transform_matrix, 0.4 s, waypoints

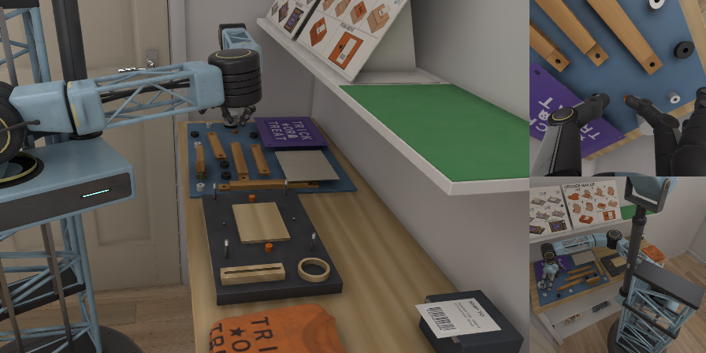R -219 757 78, -3 8 -100, -94 -35 0, 26, tips 0 -26 176, 30 125 157, 0 23 178, -30 125 157. Base. Camera 1039 -95 621, -70 55 -45, 60 80 4
matrix: 0.348 -0.937 -0.027 -0.219 -0.934 -0.349 0.081 0.757 -0.085 -0.003 -0.996 0.078; gripper: 0.026; thumb: 0.000 -0.026 0.176; index: 0.030 0.125 0.157; middle: 0.000 0.023 0.178; ring: -0.030 0.125 0.157
base: 0.000 0.000 0.000

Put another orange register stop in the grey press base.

matrix: 0.334 -0.942 -0.031 -0.252 -0.937 -0.335 0.097 0.776 -0.101 -0.003 -0.995 0.069; thumb: 0.000 -0.025 0.176; index: 0.030 0.124 0.157; ring: -0.030 0.124 0.157
